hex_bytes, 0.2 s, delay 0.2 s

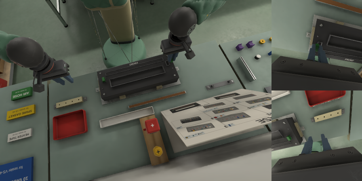R -352 514 241, 0 100 0, -98 0 -21, 30. L 123 553 358, 0 100 0, -97 0 -23, 11. Camera 665, -8 94 34, 100 8 0

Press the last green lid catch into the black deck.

8027FB800800800801BAD80080580D7F98057F9FFF
